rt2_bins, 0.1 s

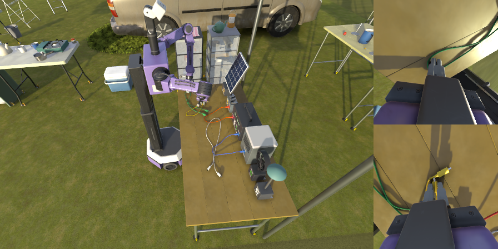R 398 -58 17, 15 34 -93, 92 -40 0, 12. L 290 140 16, -18 -37 -91, -50 -76 41, 2. Base. Camera 116 -1278 1154, 6 66 -75, 99 -15 -4

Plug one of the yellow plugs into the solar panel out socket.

0 125 123 138 128 128 128 255 128 128 128 128 128 128 239 128 128 128
